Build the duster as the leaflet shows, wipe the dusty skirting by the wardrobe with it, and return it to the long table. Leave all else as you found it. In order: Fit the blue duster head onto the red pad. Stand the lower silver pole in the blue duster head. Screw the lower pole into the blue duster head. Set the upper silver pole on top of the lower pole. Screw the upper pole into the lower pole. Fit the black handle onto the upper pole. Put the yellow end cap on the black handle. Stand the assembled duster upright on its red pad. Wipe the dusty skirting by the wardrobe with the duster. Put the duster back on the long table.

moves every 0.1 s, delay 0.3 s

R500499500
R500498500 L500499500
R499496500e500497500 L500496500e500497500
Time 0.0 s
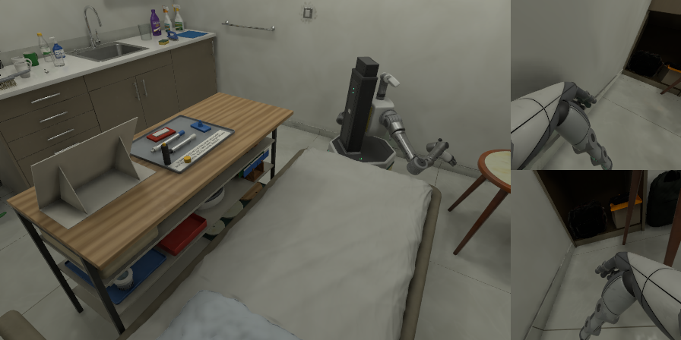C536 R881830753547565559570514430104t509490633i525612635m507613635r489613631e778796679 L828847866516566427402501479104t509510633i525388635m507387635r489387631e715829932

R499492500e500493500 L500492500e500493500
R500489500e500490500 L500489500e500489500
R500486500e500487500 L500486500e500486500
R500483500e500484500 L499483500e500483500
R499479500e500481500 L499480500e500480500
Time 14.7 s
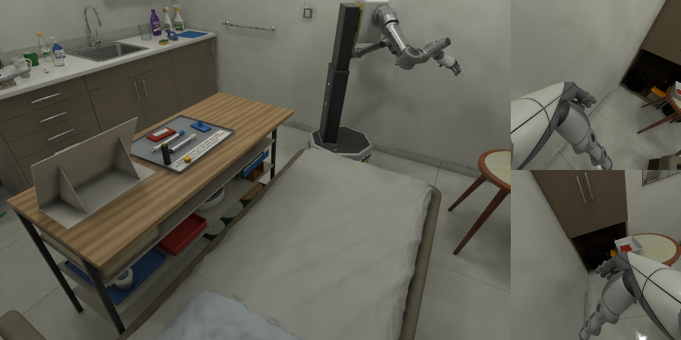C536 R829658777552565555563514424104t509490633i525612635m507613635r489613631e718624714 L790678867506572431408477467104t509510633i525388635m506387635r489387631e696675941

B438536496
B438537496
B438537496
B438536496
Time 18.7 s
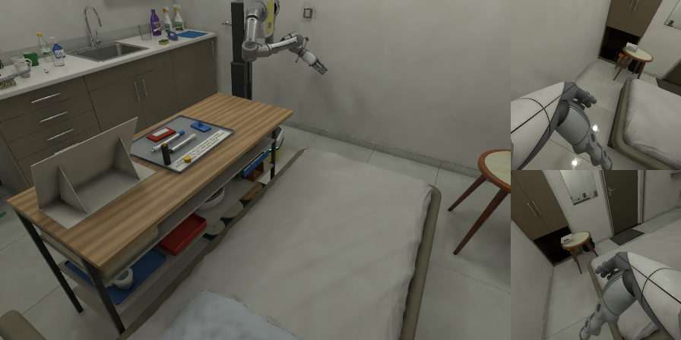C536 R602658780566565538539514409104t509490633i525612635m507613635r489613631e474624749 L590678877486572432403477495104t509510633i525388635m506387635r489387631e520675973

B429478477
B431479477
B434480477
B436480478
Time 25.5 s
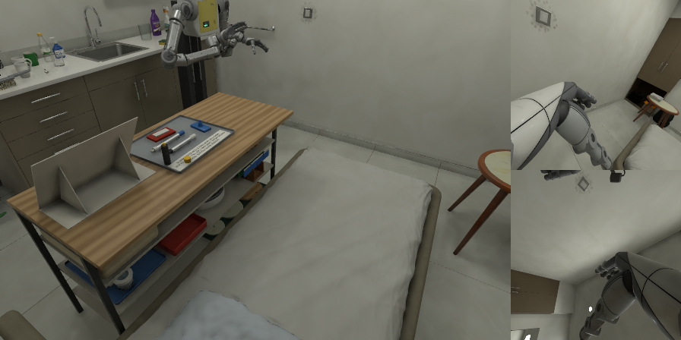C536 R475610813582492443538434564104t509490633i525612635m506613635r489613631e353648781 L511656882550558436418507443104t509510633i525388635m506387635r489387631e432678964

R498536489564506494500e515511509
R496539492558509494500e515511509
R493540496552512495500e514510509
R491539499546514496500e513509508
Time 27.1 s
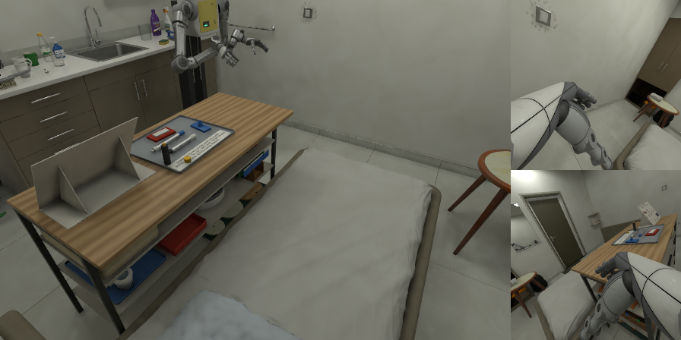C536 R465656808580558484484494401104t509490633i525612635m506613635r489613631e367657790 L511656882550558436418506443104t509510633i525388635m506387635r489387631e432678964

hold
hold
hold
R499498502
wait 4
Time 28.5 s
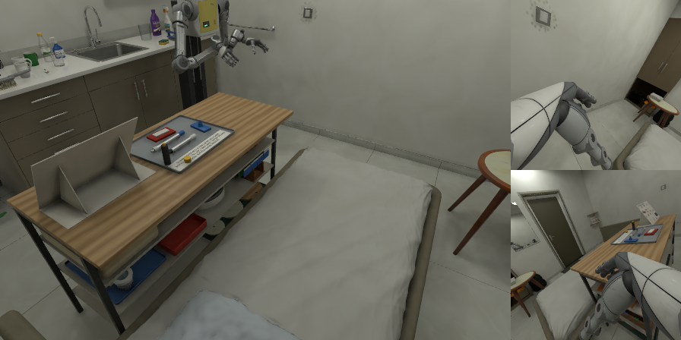C536 R465656809580558484484494401104t509490633i525612635m506613635r489613631e368658790 L511656882550558436418506443104t509510633i525388635m506387635r489427625e432678964

Lr501500490
Lr501500497
hold
B500497500
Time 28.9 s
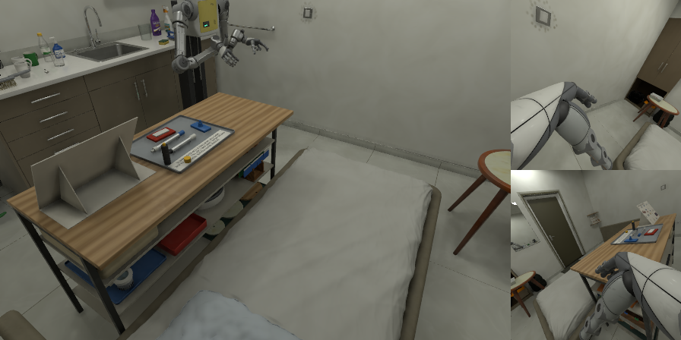C536 R465656809580558484484494401104t509490633i525612635m506613635r489613631e368658790 L511656882550558436418506443104t509510633i526388635m506387635r489457573e432678964

B500492500
B500487500
B501483500
B501479500
B501475500
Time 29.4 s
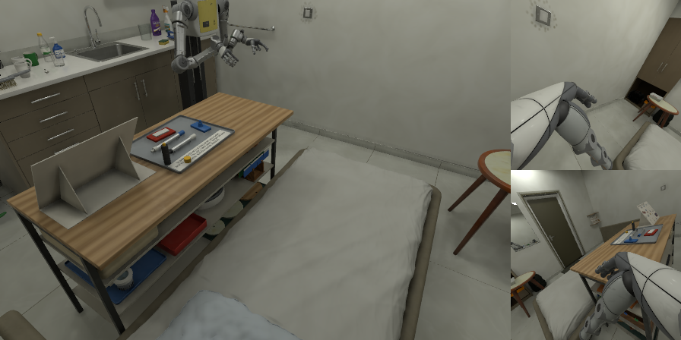C536 R464656807580558483484493401104t509490633i525612635m506613635r489613631e366658788 L509656880550558436418506443104t509510633i526388635m506387635r489456572e431678962

B500471501
B501467501
B501462500
B501458500
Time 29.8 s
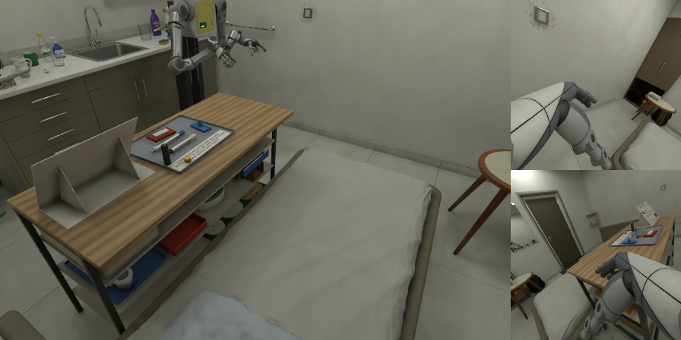C536 R459656798580558484484493401104t509490633i525612635m506613635r489613631e361658779 L504656871550558436418506443104t509510633i526388635m506387635r489456572e426678953

B501455500
B502452501
B502448501
B501445501
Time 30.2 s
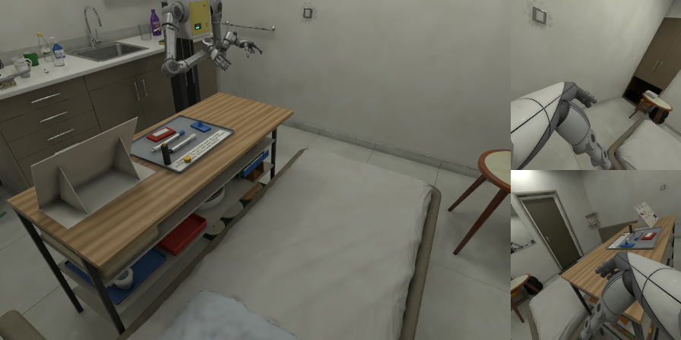C536 R450656783580558484485494401104t509490633i525612635m506613635r489613631e353658764 L495656856550558436418506443104t509510633i526388635m506387635r489456572e417678938

B501442500
B502439500
B502437500
B502434501
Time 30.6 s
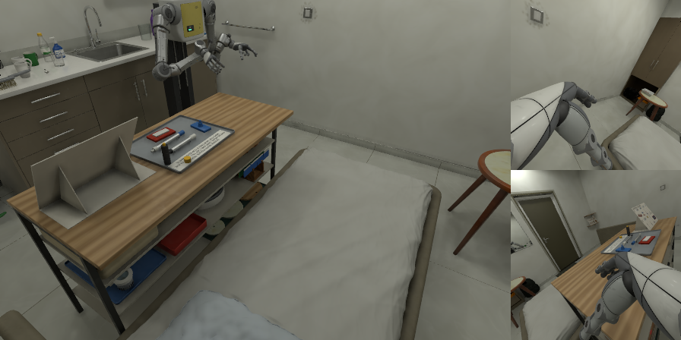C536 R439656763580558484485493401104t509490633i525612635m506613635r489613631e341658744 L484656836550558436419506442104t509510633i526388635m506387635r489456572e405678918

B502431501
B502429501
B502428501
B502426501
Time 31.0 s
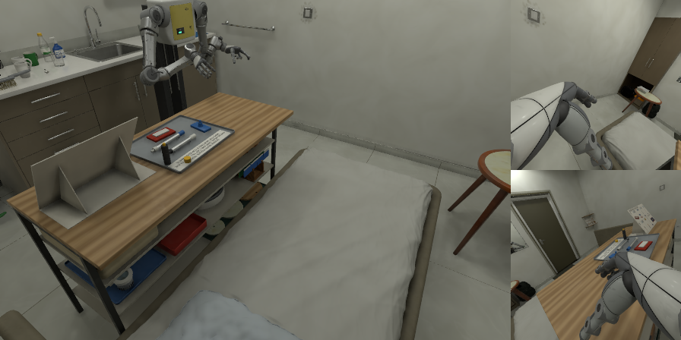C536 R425656739580558484485493401104t509490633i525612635m506613635r489613631e328658720 L470656813550558436419506442104t509510633i526388635m506387635r489456572e391678894

B502425500
B502424500
B502423501
B502422501
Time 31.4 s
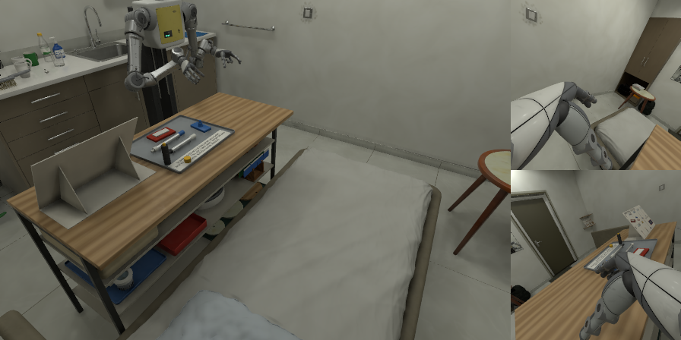C536 R409656712580558484485494401104t509490633i525612635m506613635r489613631e312658693 L455656786550558436419506442104t509510633i526388635m506387635r489456572e376678868

B502421501
B502422501
B502422501
B502422500
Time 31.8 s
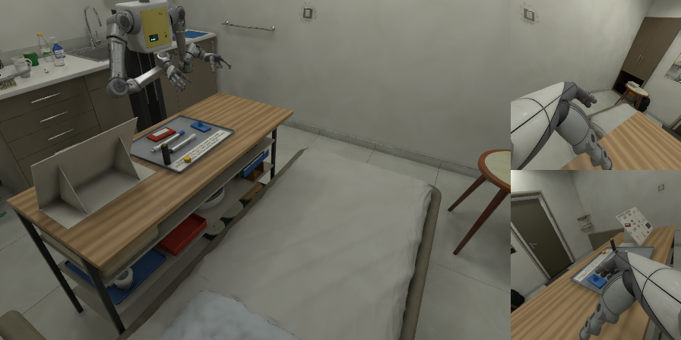C536 R393656684580558484485494401104t509490633i525612635m506613635r489613631e296658665 L438656758550558436419506442104t509510633i526388635m506387635r489456572e359678839

B502423500
B502424501
B502425501
B502427501
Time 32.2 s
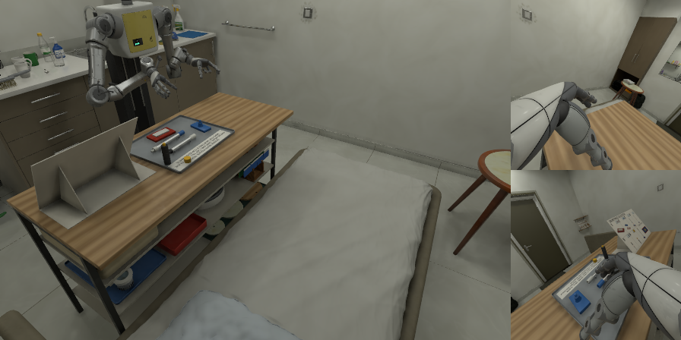C536 R377656656580558484485494401104t509490633i525612635m506613635r489613631e280657636 L422656729550558436419507442104t509510633i526388635m506387635r489456572e343678811

B502429501
B502431501
B502432500
B502434500
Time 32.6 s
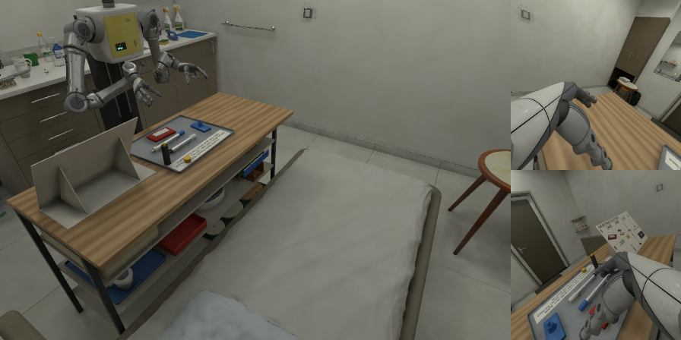C536 R362656629580558485486494401104t509490633i525612635m506613635r489613631e265657609 L406656703551558437419507441104t509510633i526388635m506387635r489456572e327678784

B502436501
B502440501
B502443500
B501446500
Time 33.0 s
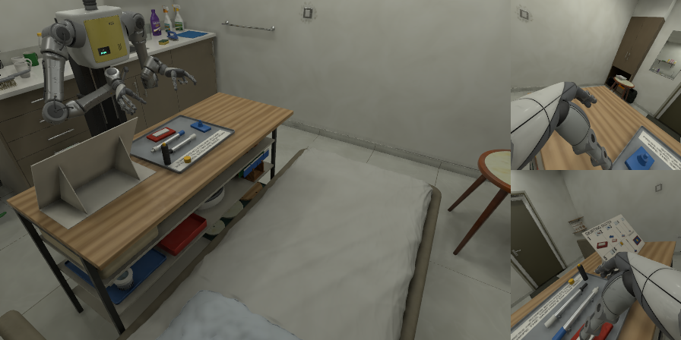C536 R348656605580558485486494401104t509490633i525612635m506613635r489613631e251657585 L393656679551558437419507441104t509510633i526388635m506387635r489456572e313678760

B501449501
B501453501
B502456500
B501460500
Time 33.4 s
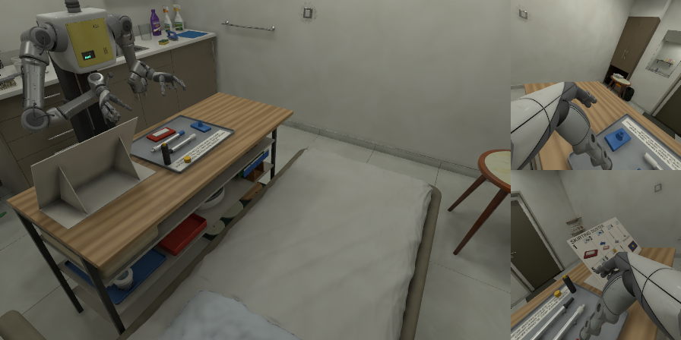C536 R337656585580558485486494401104t509490633i525612635m506613635r489613631e240658565 L381656659551559437419507441104t509510633i526388635m506387635r489456572e302678740

B501464500
B501468501
B501472501
B501476500
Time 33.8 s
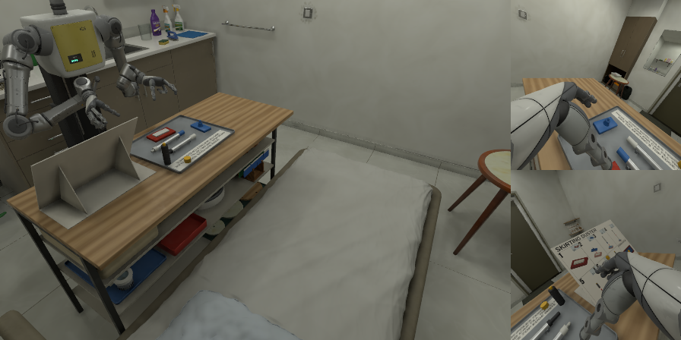C536 R329656570580558485486494401104t509490633i525612635m506613635r489613631e232658550 L373656643551559437419507441104t509510633i526388635m506387635r489456572e293678725

B500480500
B500485500
B500489500
B501494500
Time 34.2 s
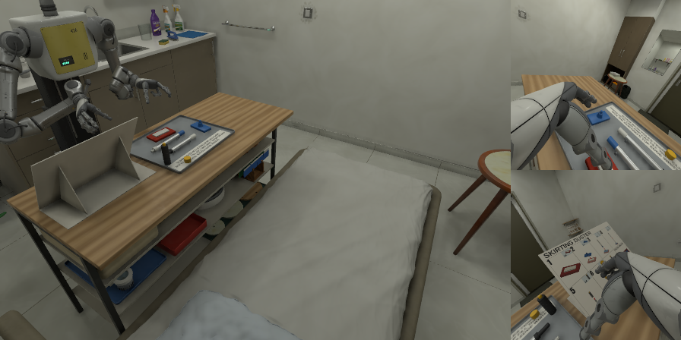C536 R324656561580558485486494401104t509490633i525612635m506613635r489613631e227658540 L368656635551559437419507441104t509510633i526388635m506387635r489456572e288678716

hold
hold
hold
hold
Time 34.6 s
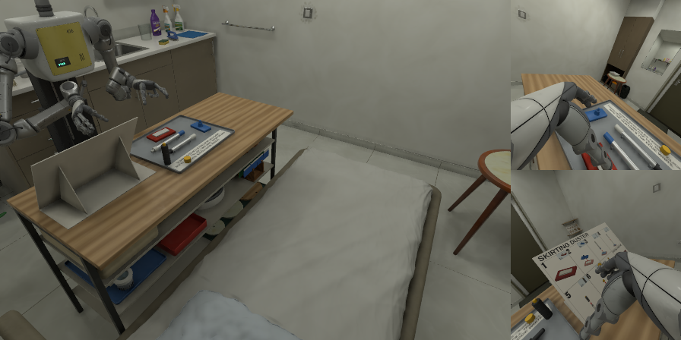C536 R322656558580558485486494401104t509490633i525612635m506613635r489613631e226658538 L367656632551558437419507441104t509510633i526388635m506387635r489456572e287678713

hold
hold
hold
R500498500499498501500t500501500i500499500m500499500r500499500e497499498 L507501502500498501500t500497501i500501501m500501500e515499501
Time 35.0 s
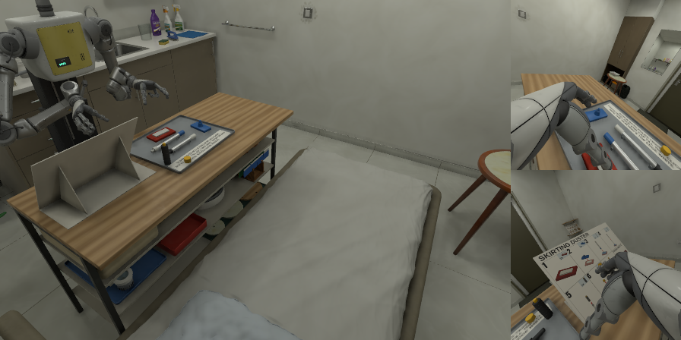C536 R322656558580558485486494401104t509490633i525612635m506613635r489613631e226658538 L367656632551558437419507441104t509510633i526388635m506387635r489456572e287678713

R500496498498494502500t501504501i500496501m500496500r500496500e492497496 L517502504501496502500t501494501i500505501m500504500e528498501
R501494496496490504500t501507500i500493500m500492500r500493500e486493492 L532503505502494504500t501491501i500508501m500508500e534498492
R501492494495486506500t501509500i500491500m500490500r500490500e483490489 L543503506503492505500t502490500i500509500m500510500e536497483
R501491492494484507500t502510500i500490500m500490500r500490500e481485485 L550501507503489506500t502491499m500510500e543495479
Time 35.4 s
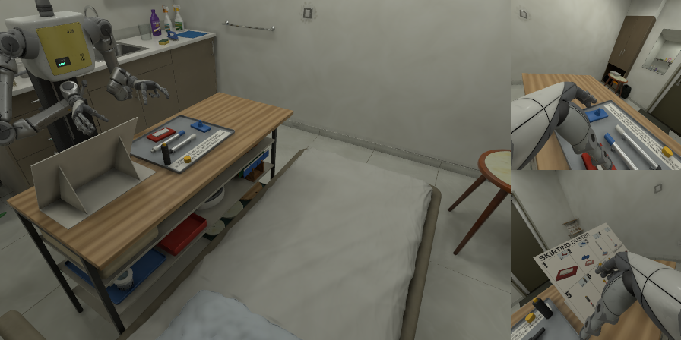C536 R323655558580559487490492401103t509492633i525610635m506611635r489612631e224657537 L370657633552559439421506439101t509507634i526391636m506389635r489456572e292677713

R501489492493483507500t502510500i500490500m500490500r500489500 L553500509504488506500t501491500m500510500e544493477
R501489493493483507500t502510500i500490500m500489500r500489500 L553503509504488506500t501491500i500503499m500511500e539491476
R501489493493483507500t502510500i500490500m500489500r500489500 L551510508504488506500t502490500i500507499m500511500e539489482
R501489492494483507500t502511500i500490500m500489500r500490500 L544521507503488506500t502490500i500510500m500511500e531490486
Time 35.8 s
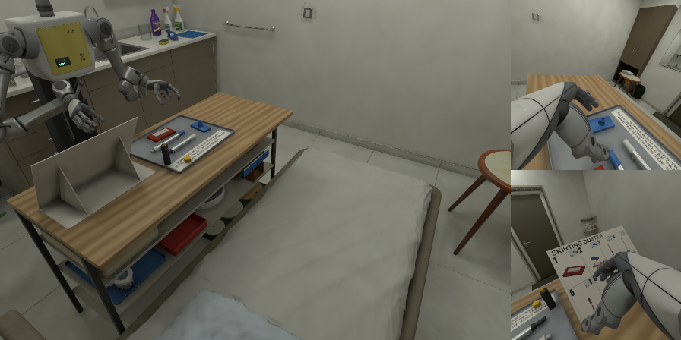C536 R323652555575566499513484402078t511504634i525598636m506599635r489599631e217650530 L391658636555566449430503429078t511495634i526400636m506402635r489456572e309675706

R502489492494483507500t502511500i500489500m500489500r500490500 L536530506503489506500t502490500i500510500m500511500e520493486
R502489493493482508500t502510501i500489500m500489500r500489500 L523532504503491505500t501492500i500510500m500505500e509496487
R501489493493482508500t501508501i500495500m500495500r500495500 L512528503502493504500t500498500i500510500m500505500e503498490
R501489493493483507500t500502500i500496500m500496500r500496500 L504519502501495502500t500498500i500505500
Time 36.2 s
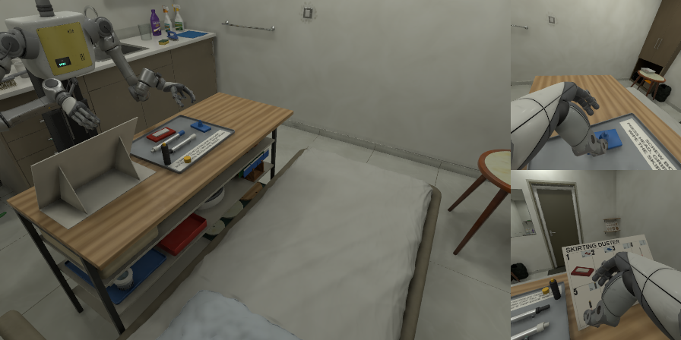C536 R324649552566574510539478410051t513517634i525584636m506584635r489585631e212634518 L410667638555574461442500418053t513483634i526410636m506416635r489456572e321672699

R502489493494483507500m500499500 L501508501501498501500t500502500i500501500m501500500
R503489494494483507500t500505498i500494499m500497499e498450482 Lt501490499i500505499m500505499r500500499
R503490494494484507500t500501500i500499500m500499500e501451485 Lt500499500i500502500m500501500r500500499
R502492495495487506500t500503500i500499500m500499500 Lt500497500i500503500m500502500
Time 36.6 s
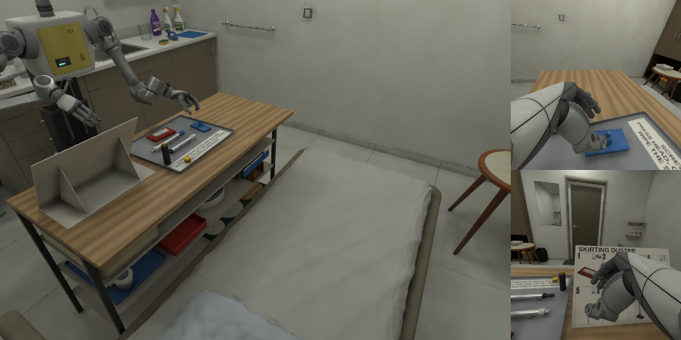C536 R325645549553583518562476426038t514523634i525577636m506577635r489578631e209616509 L413675639555576467448500414044t514479634i526419636m507420635r489456572e321671696

R501494497497491504500t500499501i500502501m500501501 Lt499503500i500500501m500499500r500500501
R500496499i500501500 Lm500499500
R499498500499499500500i500501500
Li500500499
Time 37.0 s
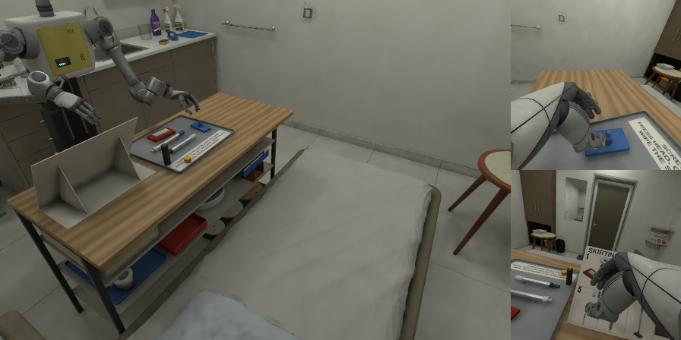C536 R325642547542588521577477441034t514526634i525575636m506576635r489578631e209600504 L413675639555577467448500414038t514476634i526422636m507422635r489456571e322671696

hold
hold
hold
R500499502
hold
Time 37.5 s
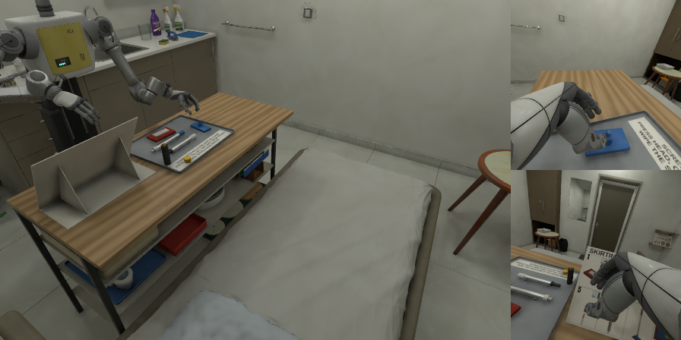C536 R325642546542588521578477442036t514525634i525576636m506577636r489578631e208599504 L413675639555577467448500414040t514477634i526422635m507421635r489456572e321671696

R500499502
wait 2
L501503500
L503507499
L506513497
L508517496
L509520495499500500500e505498498
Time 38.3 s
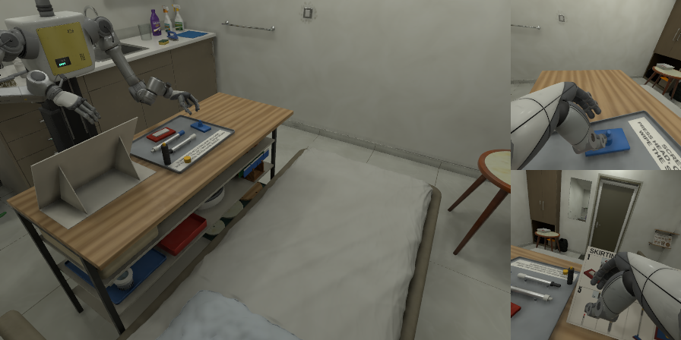C536 R325642546542588521578477442036t514525634i525576636m506577636r489578631e209600504 L414676639555577467448500414040t514477634i526422635m507421635r489456572e321671696

L509521494e509497501
L509520496e509496501
L508518497e506497498
L504512498
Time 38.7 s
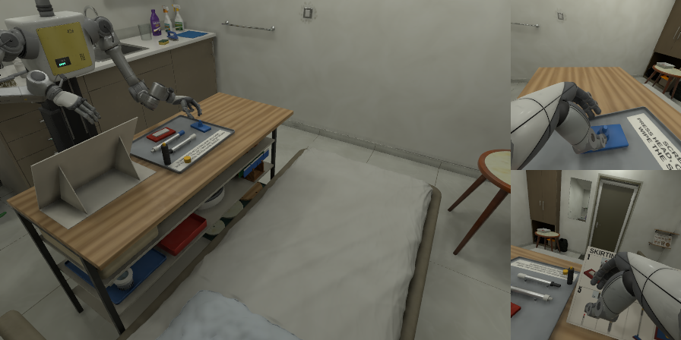C536 R325642546542588521578477442036t514525634i525576636m506577636r489578631e209600504 L417684636555577467448500414040t514477634i526422635m507421635r489456572e323671695

L501506499
L500502500
L500500501
hold
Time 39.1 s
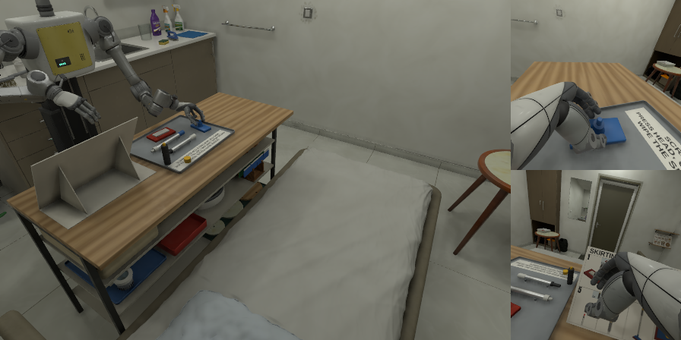C536 R325642546542588521578477442036t514525634i525576636m506577636r489578631e209600504 L420691634555577467448500414040t514477634i526422635m507421635r489456572e324670695

Lt500499500i500501500m500501500
Lt501496500i500504500m500505500
Lt501492500i500507500m500508500
Lt502490500i500510500m500510500
Lt502490500i500510500
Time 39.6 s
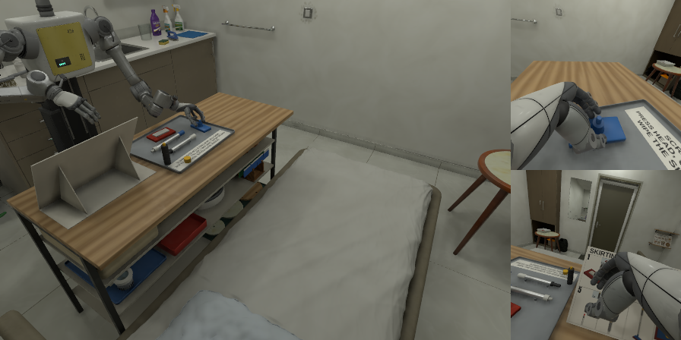C536 R325642546542588521578477442036t514525634i525576636m506577636r489578631e209600504 L420691634555577467448500414037t514476634i526423635m507423635r489456572e324670695

Lt500498500i500504500m500505500
Lt500502500i500501500m500501500
Lt500495498i499502499m500503498r500500499
Lt501487496i499505498m500506497r500500497
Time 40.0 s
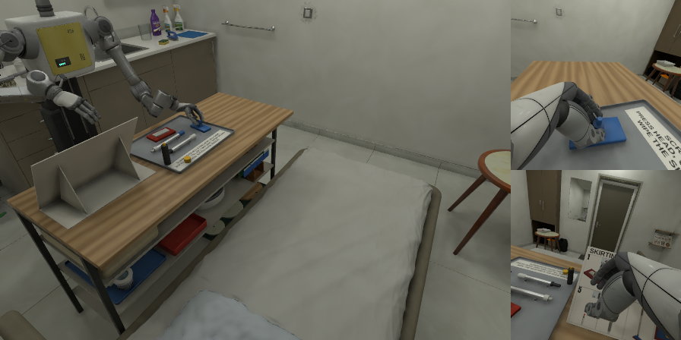C536 R325642546542588521578477442036t514525634i525576636m506577636r489578631e209599504 L420691634555576467448500414020t515468634i526433635m507432636r489456572e324670695

Lt502482495i499508498m500507497
Lt501484495i499507498r500500497
Lt501485496i499507498m499508497r500500497
Lt501485496i499508498m499509497r500500497
Lt501485496r500500497
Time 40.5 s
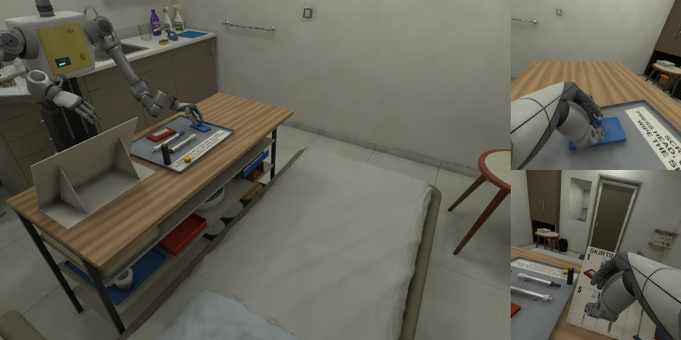C536 R325642546542588521578477442036t514525634i525576636m506577636r489578631e209599504 L420691634555576467448500414016t516466633i526434635m507432635r489456569e324670695

Lt501485495r500500497
R500499502500499501500 L500499501t501484495i498506498r500499497
R500498501499497501500 L499492501t501484495r500499497
R501496499498495502500 L499483501500502500500t501485495
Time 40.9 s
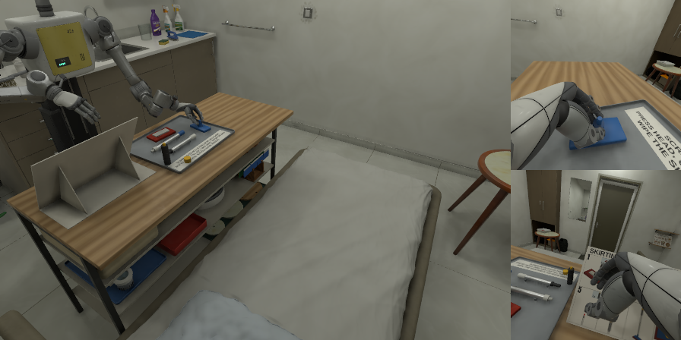C536 R325642546542588521578477442036t514525634i525576636m506577636r489578631e209600504 L420691634555576467448500414015t516466634i526436635m506433635r489456565e324670695

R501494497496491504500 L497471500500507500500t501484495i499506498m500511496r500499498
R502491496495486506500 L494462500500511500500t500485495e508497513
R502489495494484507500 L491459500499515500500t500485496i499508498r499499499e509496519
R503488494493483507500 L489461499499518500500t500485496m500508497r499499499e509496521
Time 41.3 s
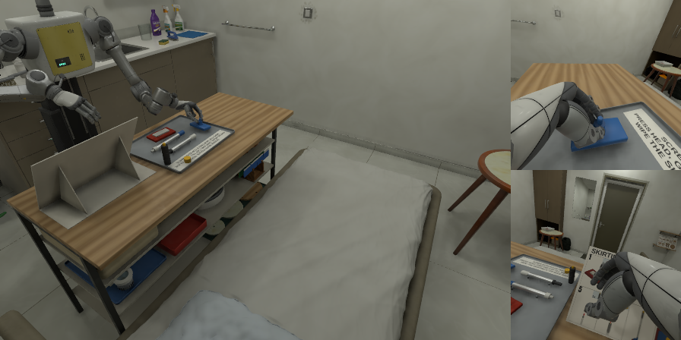C536 R326641545537590521583478449036t514525634i525576636m506577636r489578631e209595503 L420685634553577464445500417013t516464633i525436635m506434635r489455562e325670696

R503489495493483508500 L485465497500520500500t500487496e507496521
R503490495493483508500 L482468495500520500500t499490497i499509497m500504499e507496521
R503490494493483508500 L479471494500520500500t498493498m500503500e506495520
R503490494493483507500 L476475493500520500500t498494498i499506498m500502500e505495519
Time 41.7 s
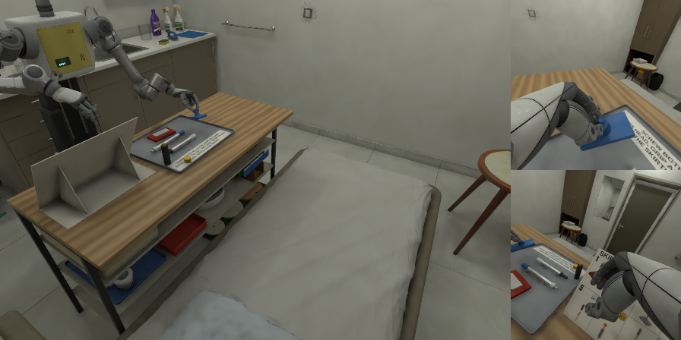C536 R326638543522595520595484473036t514525634i525576636m506577636r489578631e211581502 L414669632543577452426500433004t517459632i525437635m506440633r488454560e328668704

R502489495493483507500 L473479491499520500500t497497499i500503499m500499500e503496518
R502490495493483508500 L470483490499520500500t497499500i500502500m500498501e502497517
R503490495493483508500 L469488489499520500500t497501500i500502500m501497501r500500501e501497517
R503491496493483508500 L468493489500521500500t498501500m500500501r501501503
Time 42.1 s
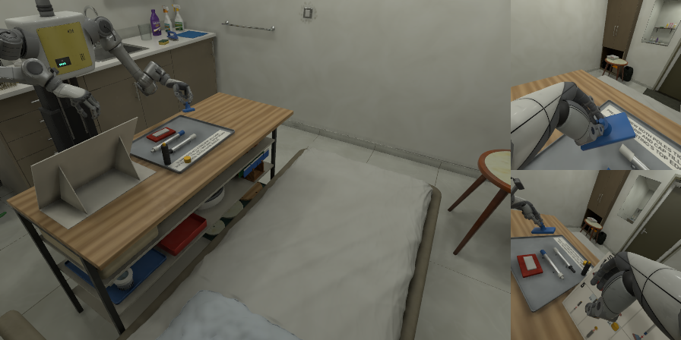C536 R327634539507599514600493498036t514525634i525576636m506577636r489578631e216570501 L404658628528577442410500457004t517460633i525438635m506440634r488454560e330666712

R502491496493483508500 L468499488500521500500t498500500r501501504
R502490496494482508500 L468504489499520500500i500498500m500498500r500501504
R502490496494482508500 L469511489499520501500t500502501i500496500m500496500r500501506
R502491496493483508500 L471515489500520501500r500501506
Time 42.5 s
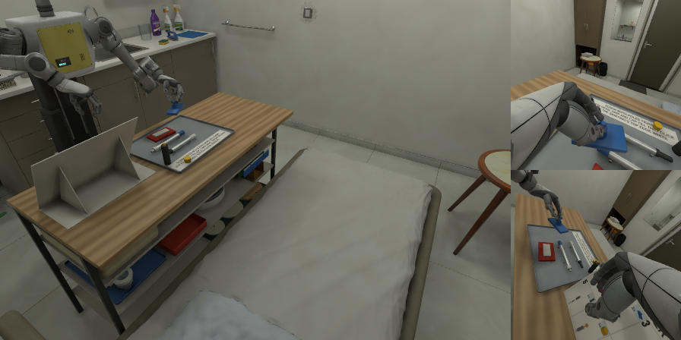C536 R328631537493600505597506523036t514525634i525576636m506577636r489578631e224563502 L390655623510577437401501485006t517461633i525440635m506439635r489455563e330665720

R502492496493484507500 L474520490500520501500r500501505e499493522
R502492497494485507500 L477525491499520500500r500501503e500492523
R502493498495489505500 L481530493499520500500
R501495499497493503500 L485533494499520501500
